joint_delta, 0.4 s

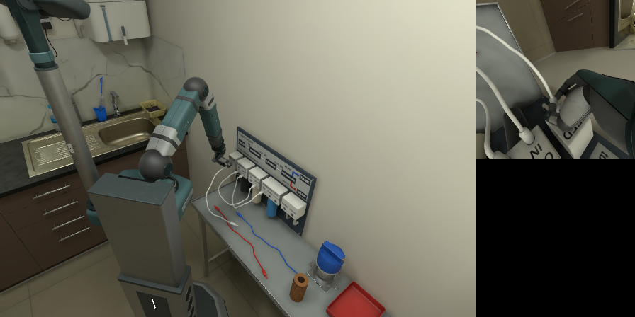R joints 13 52 109 -6 -81, 561 -146 978, 11 -63 -76, 54 69 -49, 3, tips 20 33 107, 18 58 108, 7 45 62. Torso joints 859. Base. Camera -619 -429 1933, 79 15 -59, 21 -98 3

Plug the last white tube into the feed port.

R502502495503500497t499509496i502491495m500499501
